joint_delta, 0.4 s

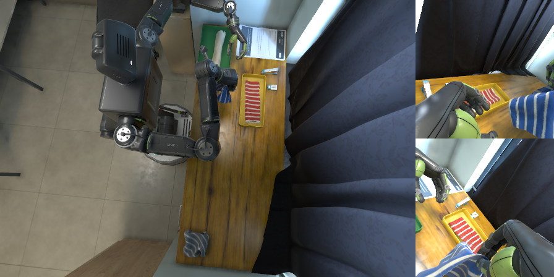R joints 95 8 -75 106 -117 95 -106, 418 91 1021, 0 0 -100, 94 34 0, 0, tips 15 41 123, 20 56 125, 4 55 125, -13 50 122, -28 52 109. L joints 52 76 -58 89 146 -58 -11, 452 288 944, -29 -81 -51, -94 34 0, 36, tips 15 -21 125, 21 -72 125, 4 -72 125, -13 -72 122, -27 -75 110. Torso joints 354. Base. Camera 367 -360 1922, -2 20 -98, 100 8 0

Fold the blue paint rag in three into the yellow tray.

R500503503499505493483500t502518493i500488495m500495498r500500500l500501500 L498493501493508493497501t500500500i500501500m500500500r500500500l500500500 B500500500
